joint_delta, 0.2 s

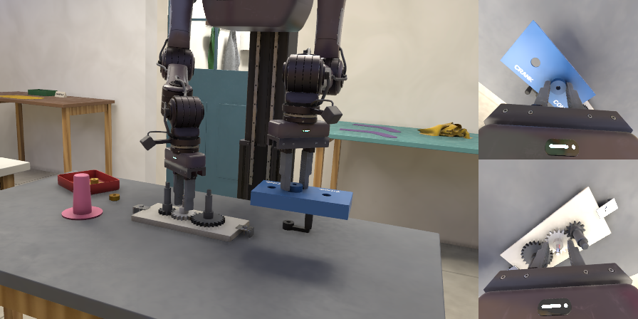R joints 11 -4 -35 67 -15 -77 77, 420 18 49, 0 0 -100, -47 -88 0, 36. L joints -1 0 8 96 8 -95 35, 443 288 144, 0 -1 -100, 78 -62 0, 31. Torso joints 945. Base. Camera 1228 546 362, -88 -43 -21, -44 89 5

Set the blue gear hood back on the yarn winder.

R482499518571490440496500 L494501477509507497516469
